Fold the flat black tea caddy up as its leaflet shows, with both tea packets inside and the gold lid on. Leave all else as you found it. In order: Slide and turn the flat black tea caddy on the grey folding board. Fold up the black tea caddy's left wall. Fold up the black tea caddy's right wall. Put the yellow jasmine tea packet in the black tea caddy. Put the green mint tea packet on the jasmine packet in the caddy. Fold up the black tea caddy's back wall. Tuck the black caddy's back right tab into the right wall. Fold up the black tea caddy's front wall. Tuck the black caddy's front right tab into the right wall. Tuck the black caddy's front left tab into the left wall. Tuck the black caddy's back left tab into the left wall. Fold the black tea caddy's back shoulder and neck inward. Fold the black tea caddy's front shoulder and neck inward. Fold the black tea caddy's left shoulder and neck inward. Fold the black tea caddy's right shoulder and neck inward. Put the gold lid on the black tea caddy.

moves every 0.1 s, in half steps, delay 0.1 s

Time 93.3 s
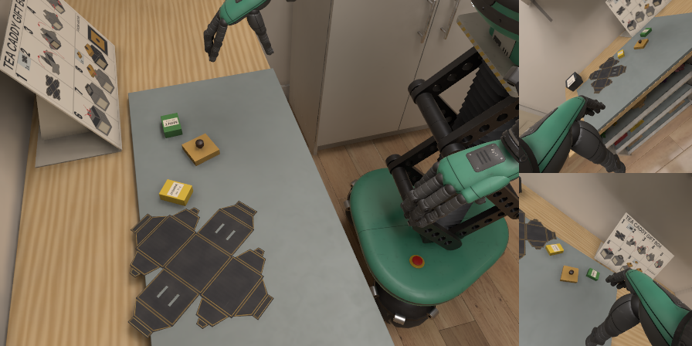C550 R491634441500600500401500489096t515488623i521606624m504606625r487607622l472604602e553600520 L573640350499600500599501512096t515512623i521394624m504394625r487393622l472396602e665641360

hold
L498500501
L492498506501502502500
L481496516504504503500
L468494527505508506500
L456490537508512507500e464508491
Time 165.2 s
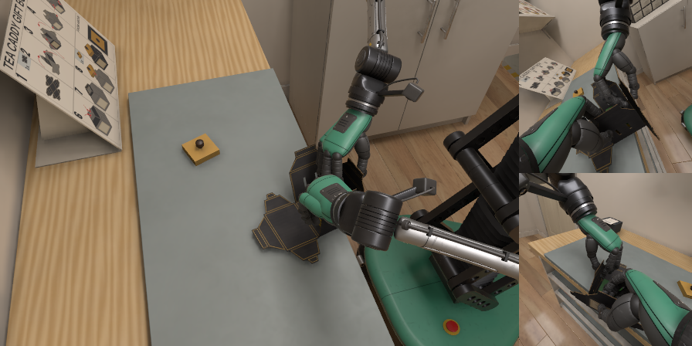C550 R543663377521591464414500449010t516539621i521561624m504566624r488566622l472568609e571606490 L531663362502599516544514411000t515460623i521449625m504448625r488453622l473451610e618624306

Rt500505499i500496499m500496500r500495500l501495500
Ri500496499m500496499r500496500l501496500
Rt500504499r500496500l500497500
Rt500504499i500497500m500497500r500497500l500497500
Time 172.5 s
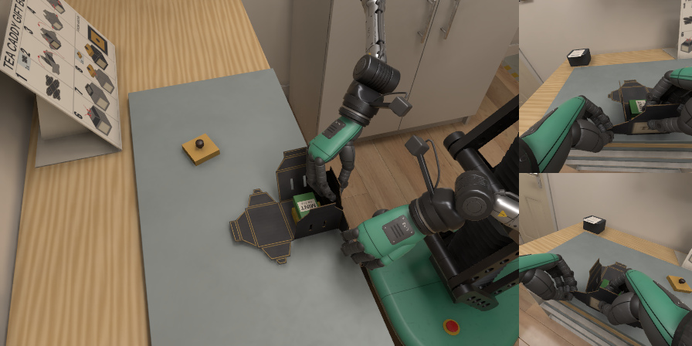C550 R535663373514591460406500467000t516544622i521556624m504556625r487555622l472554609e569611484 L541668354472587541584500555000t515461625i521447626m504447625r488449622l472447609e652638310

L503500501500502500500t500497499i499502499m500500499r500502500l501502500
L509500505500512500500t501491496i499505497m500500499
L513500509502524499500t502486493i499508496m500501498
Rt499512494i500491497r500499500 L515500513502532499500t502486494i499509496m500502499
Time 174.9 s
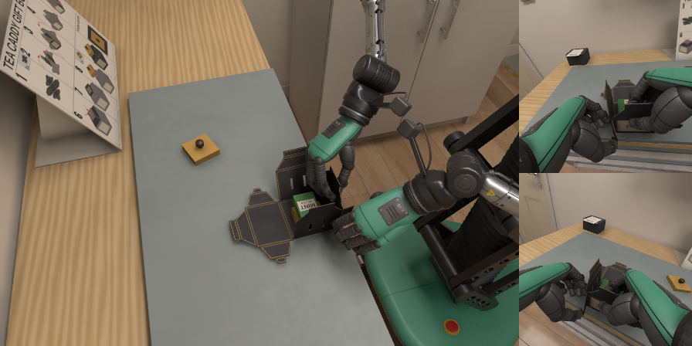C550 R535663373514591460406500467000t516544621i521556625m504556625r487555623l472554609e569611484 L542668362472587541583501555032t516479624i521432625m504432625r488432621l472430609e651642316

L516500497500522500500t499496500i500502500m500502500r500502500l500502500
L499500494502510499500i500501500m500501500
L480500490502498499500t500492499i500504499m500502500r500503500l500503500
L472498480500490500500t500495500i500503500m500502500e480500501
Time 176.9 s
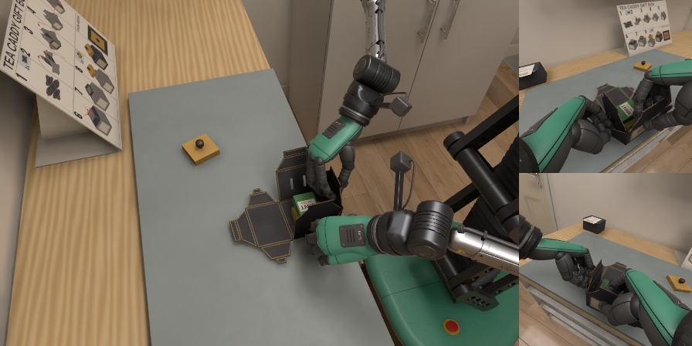C550 R535663373514591460406500467000t516544622i521555625m504556625r487555623l472554609e569611484 L531668356501587550600500498000t514457621i521442625m504444624r488446622l473443609e634628301

L491498504500538500500t502494498i499508498r500502500l500502500
L493498504500528500500t502495498i499506498l500502500
L495500503500518500500t501500500i500503499m500499500r500501500
L498498501501510502500t501503502i500501500m500498501
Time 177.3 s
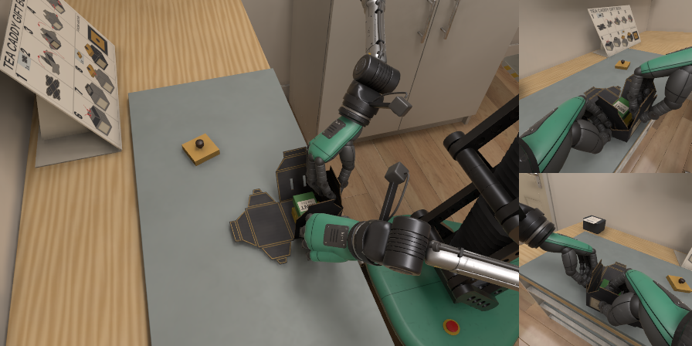C550 R535663373514591460406500467000t516544622i521555625m504556624r487555623l472554609e569611484 L530668357512587548597500477000t514458622i521444625m504446624r488448622l472446609e628626302

Rt500513495i499490496m500499501r501498500
L500500500500502500500t501502501i500502500r500501500l500501500
Li500500499m500499500r500494500l500494500
hold
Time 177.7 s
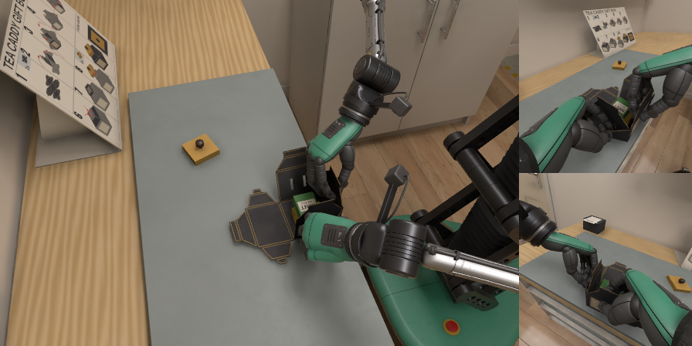C550 R535663373514591460406500467000t515544622i520555625m504556626r488555623l472554609e569611484 L530668357513587548597500474000t514460623i521445625m504444625r488447622l472445609e628626302

Lt501502501i500499500m500499500
Lt501503501i500499501
hold
L503500501500492500500i500499500
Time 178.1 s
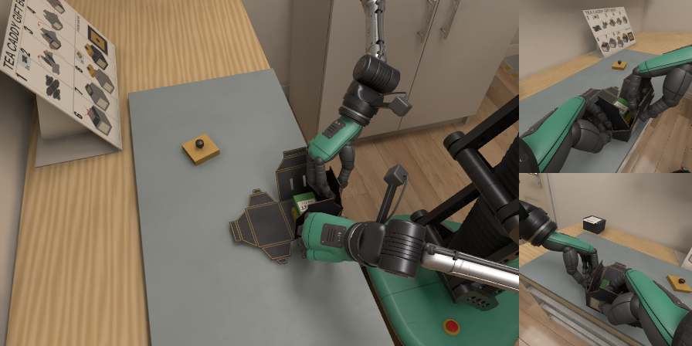C550 R535663373514591460406500467000t515544622i520555625m504556626r488555623l472554609e569611484 L530668357513587548597500474002t514460623i521443625m504443625r488442622l472440609e628626302

L505502502500474500500
L509502505500460500500t502503501
L511500508500454500500t502504501m500499500
L511500508500452500500t503505502
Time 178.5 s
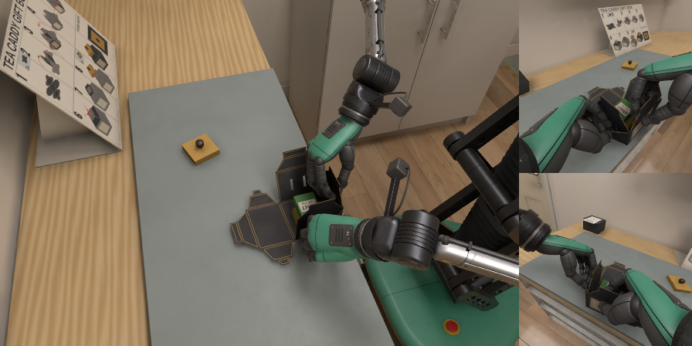C550 R535663373514591460406500467000t515544622i520555624m504556626r488555623l472554609e569611484 L531668357501587550600500497002t512460623i521443625m504443625r488442622l472440609e634628301

L509500509500452500500t504506502
L510500511500456500500t504508502
R499502498 L512500510500464500500t505510503
L510500506500472500500
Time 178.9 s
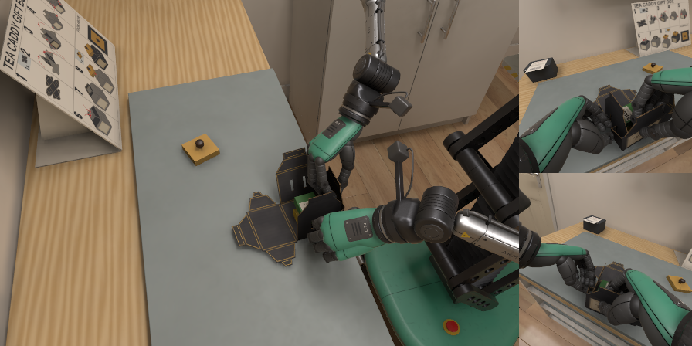C550 R535663373514591460406500466000t515543622i520555624m504556626r488555623l472555609e569611484 L532668358487587548596500527009t515466625i521443625m504442625r488442622l472440609e640633305

L507500505500476500500
L505500506500482500500t502501500
R500504500 L505500506501488502500
Rt502514494m501499499r500499499 Lt503501500
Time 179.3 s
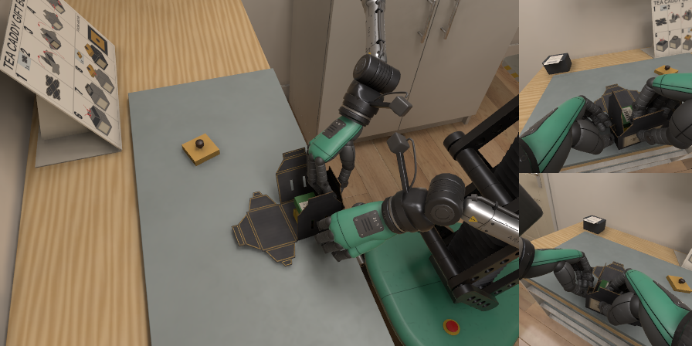C550 R535663373514591460406500466000t515543622i520555624m504556626r488555623l472555609e569611484 L533668359480587546592500539009t514466625i521442625m504442625r488442622l472440609e642636308

L499500503500498500500t503501500
L495500503500496500500t504500500
L490500503500486500500
L490500503500480500500
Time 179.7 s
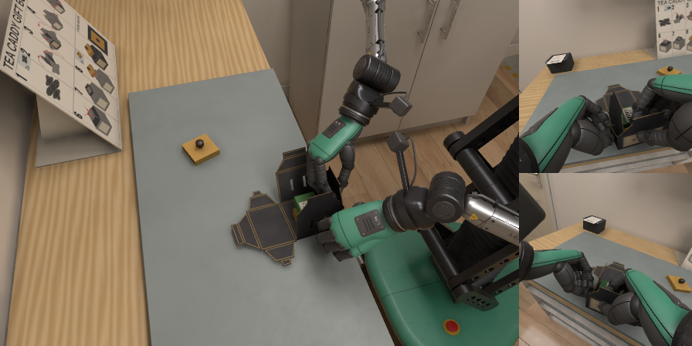C550 R535663373514591460406500467000t515544622i520555624m505556625r488555623l472555609e569611484 L533668359478587545590500543009t514466625i521442625m504442625r488442622l472440609e642637310

L490498503500482500500t504499500
L493498504500488500500t504498500
L495500503500490500500
L495500503501490502500t504497500
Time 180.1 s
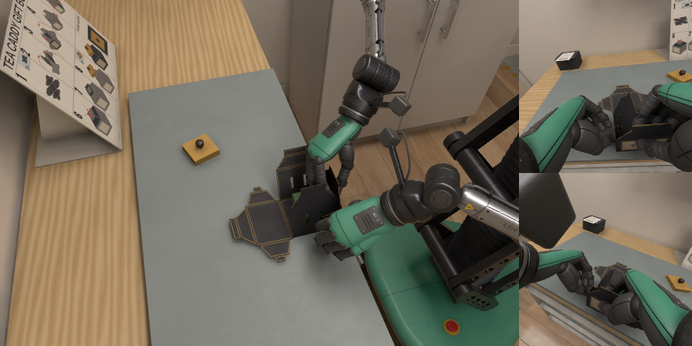C550 R535663373514591460406500467000t516544622i520556625m505556625r488555623l472554609e569611484 L531668359475587543586500552009t514466625i521442625m504442625r488442622l472440609e641639314

L493500504501490502500
L493500504500492500500t505497500
Rt502512495i500490497m499500500r500495498l500499500
hold
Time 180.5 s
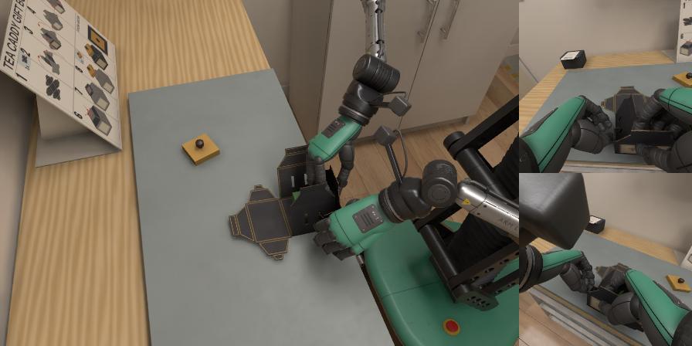C550 R535663373514591460406500467000t516544622i520556625m504556625r488554622l472554609e569611484 L530668359472587541583500556006t514463624i521442625m504442625r488442622l472440609e641640316

R503502496i500490496m500499500r500497499
Rm500496498r500499500 Lt505500500
R503504496 L502498499
Rm500499499 L509498491t505501500e509494487
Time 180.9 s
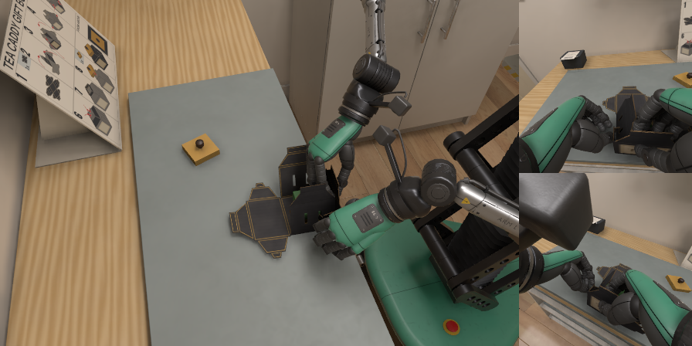C550 R535663373514591460406500467000t516544622i521556625m504555625r487553622l472553609e569611484 L531668359472587541583500556005t515462624i521442625m504442625r488442622l472440609e641640316

L514498484501502502500
L517500481t503502500
Ri499489496r500501500 L511500481500512500500t501502500
L498500492499534498500t497501500
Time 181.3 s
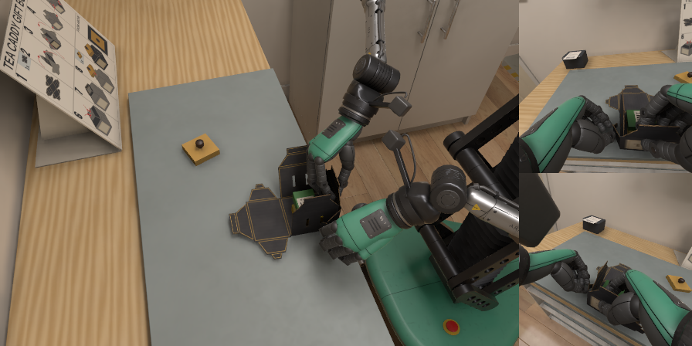C550 R535663373514591460406500467000t516544622i521556625m504556625r487553622l472553609e569611484 L534668356473587542585500553007t520464624i521442625m504442625r488442622l472440609e644638311

L489500496499552498500t496500500
R499504498t501512495i500490496m500500501r501496498 L487500500502558499500t496500500
L487498500502560499500
Rm500499500r500498499 L485498501502560499500
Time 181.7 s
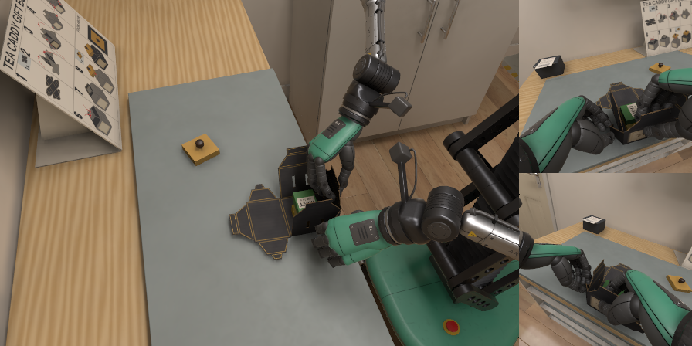C550 R535663373514591460406500467000t516544622i521556625m504556626r488553622l472553609e569611484 L532668356492587549598499517007t515464624i521442625m504442625r488442622l472440609e639630302

Rm500496497r500500501 L485496501501556502500
Rm500498499 L487496502501548502500
L490498503503538501500
L492500502502528499500
